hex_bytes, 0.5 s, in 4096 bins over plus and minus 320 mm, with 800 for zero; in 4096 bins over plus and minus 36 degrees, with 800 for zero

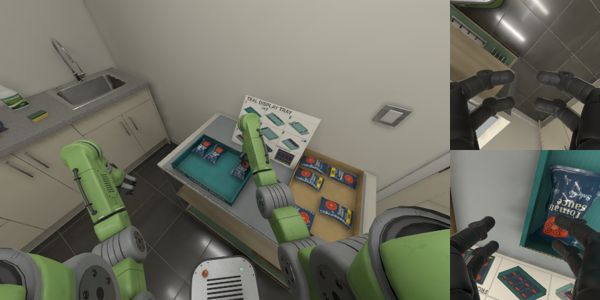R 154 641 462, 22 97 -7, -91 23 34, 74, tips 18 -45 147, 18 45 147, -18 45 147, -18 -45 147. L -429 606 285, 0 100 0, -100 0 -10, 24, tips 19 20 131, 18 -20 131, -18 -20 131, -18 19 130. Base. Camera 740, 0 76 65, 100 0 0

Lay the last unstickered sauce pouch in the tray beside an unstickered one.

7C54688CF6EF6EB2196AE8008008008008008008008008008008008008027FA7FD800800800CF7800800800800800800800800800800800800800800800
